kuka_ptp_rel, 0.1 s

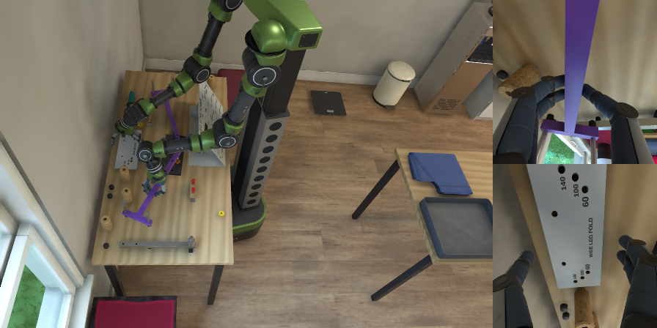R joints -20 13 62 -30 -45 -130, 562 -86 865, -2 0 -100, -97 25 2, 122, tips 0 -70 145, 12 69 147, -12 69 146. L joints -7 8 73 -28 -104 -27, 492 240 888, 22 13 -97, -77 63 -9, 15, tips 0 15 144, 12 -17 146, -12 -17 146. Torso joints 831. Base. Camera 579 1161 2446, -29 -51 -81, -94 31 15

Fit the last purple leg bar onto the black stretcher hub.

R: PTP_REL {A1 -0.01, A2 -0.03, A3 0.05, A4 0.00, A5 -0.02, A6 0.00}
R: GRIP(121.8)
L: PTP_REL {A1 0.08, A2 -0.05, A3 -0.29, A4 0.11, A5 0.49, A6 0.24}
L: GRIP(0.4)
